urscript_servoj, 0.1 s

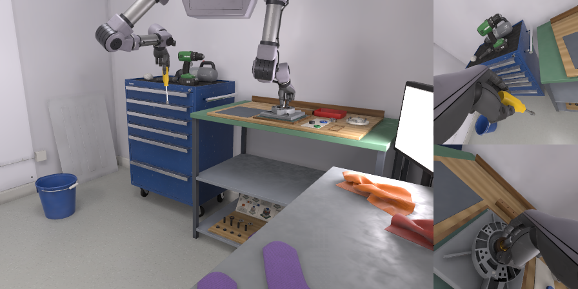R joints -11 -5 99 -17 -52 19, 415 -268 917, 0 0 -100, 96 -27 0, 29, tips 14 25 124, 22 69 125, 5 68 125, -12 41 57, -27 38 53. L joints -36 40 139 7 -67 44, 321 361 1088, 0 0 -100, -98 -17 0, 20, tips 15 -28 124, 22 -63 125, 5 -63 125, -12 -43 56, -28 -40 50. Torso joints 663. Base. Camera -1446 -301 1243, 94 20 -29, 21 -98 1
servoj([-0.1949, -0.0954, 1.7200, -0.2968, -0.9033, 0.3376]) # right
rq_move(178) # right
set_thumb([0.014, 0.025, 0.124]) # right
set_index([0.022, 0.069, 0.125]) # right
set_middle([0.005, 0.068, 0.125]) # right
set_ring([-0.012, 0.041, 0.057]) # right
set_little([-0.027, 0.038, 0.053]) # right
servoj([-0.6210, 0.7046, 2.4306, 0.1283, -1.1705, 0.7604]) # left
rq_move(201) # left
set_thumb([0.015, -0.028, 0.124]) # left
set_index([0.022, -0.063, 0.125]) # left
set_middle([0.005, -0.063, 0.125]) # left
set_ring([-0.012, -0.043, 0.056]) # left
set_little([-0.028, -0.040, 0.050]) # left
set_torso([0.663])
set_base([0.000, 0.000, 0.0000])

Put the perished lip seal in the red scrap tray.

servoj([-0.1943, -0.0953, 1.7243, -0.2945, -0.9099, 0.3356]) # right
rq_move(218) # right
set_thumb([0.020, 0.064, 0.107]) # right
set_index([0.020, 0.049, 0.118]) # right
set_middle([0.005, 0.051, 0.118]) # right
set_ring([-0.011, 0.041, 0.056]) # right
set_little([-0.027, 0.040, 0.051]) # right
servoj([-0.6204, 0.7060, 2.4314, 0.1290, -1.1715, 0.7615]) # left
rq_move(240) # left
set_thumb([0.021, -0.065, 0.107]) # left
set_index([0.020, -0.039, 0.115]) # left
set_middle([0.005, -0.047, 0.118]) # left
set_base([0.000, 0.000, 0.0002])
